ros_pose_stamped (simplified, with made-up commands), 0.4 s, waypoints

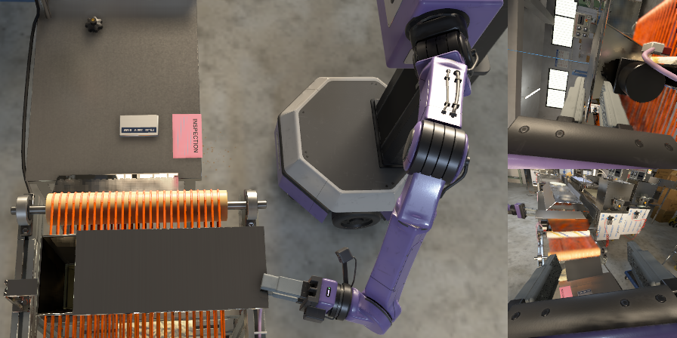R 541 -154 1193, 36 91 -18, 90 -29 33, 94. L 428 644 959, 97 -26 0, 0 0 -100, 24. Camera 585 917 2195, -11 -38 -92, -99 6 9
right_pose: {position: {x: 0.5413, y: -0.1536, z: 1.1934}, orientation: {x: -0.553, y: -0.531, z: -0.584, w: 0.266}}
right_gripper: {position: 0.0940}
left_pose: {position: {x: 0.4276, y: 0.6438, z: 0.9590}, orientation: {x: -0.429, y: 0.560, z: -0.562, w: 0.431}}
left_gripper: {position: 0.0241}

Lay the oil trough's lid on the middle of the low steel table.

right_pose: {position: {x: 0.5413, y: -0.1538, z: 1.1934}, orientation: {x: -0.553, y: -0.531, z: -0.584, w: 0.266}}
left_pose: {position: {x: 0.4728, y: 0.6427, z: 0.9598}, orientation: {x: -0.430, y: 0.560, z: -0.562, w: 0.432}}
